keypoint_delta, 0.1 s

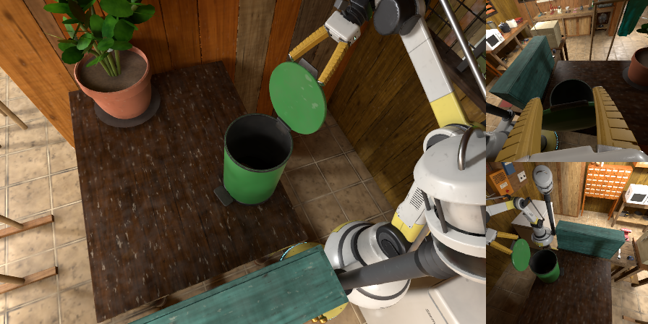R 222 553 611, -60 64 -47, -62 0 79, 98. Camera 1157, 7 88 48, 100 -7 0

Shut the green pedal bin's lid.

R500500500479501526520501475
